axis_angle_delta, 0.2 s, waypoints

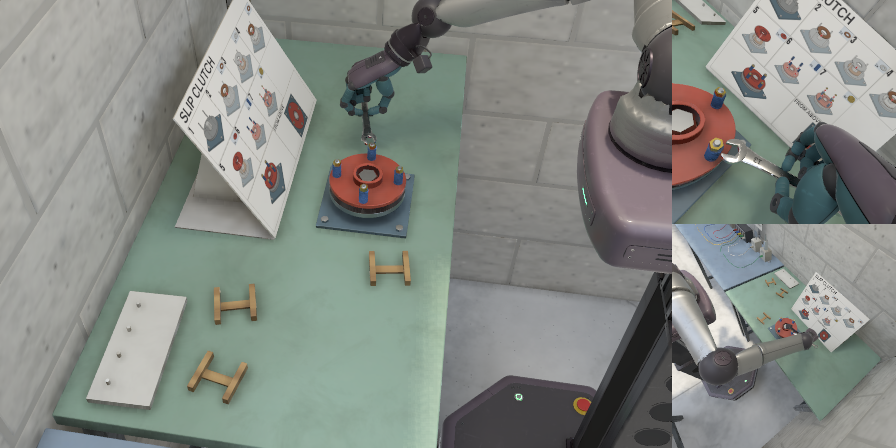R 499 -338 954, 2 6 -100, 98 22 3, 2, tips 18 35 107, 18 58 108, 6 45 63, -10 43 56, -22 42 51. Base. Camera 360 815 1875, 12 -68 -73, -99 -17 0

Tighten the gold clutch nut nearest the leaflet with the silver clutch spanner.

position: 0.1 0.2 -0.2; rotation: 0.61 0.68 0.40 2.5; gripper: 0.0; thumb: 0.1 0.7 -0.3; index: 0.1 -0.7 -0.3; middle: 0.0 0.0 0.0; ring: 0.0 0.0 0.0; little: 0.1 0.0 0.1
